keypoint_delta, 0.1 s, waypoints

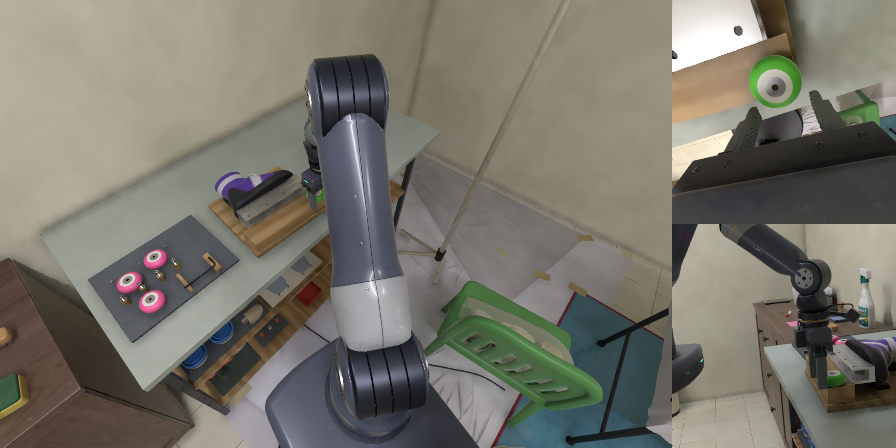R -28 646 620, 0 100 1, 70 -1 71, 66. Base. Camera 720, 1 78 63, 100 -1 0

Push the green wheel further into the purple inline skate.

R503500497499501501500501500 B500500500
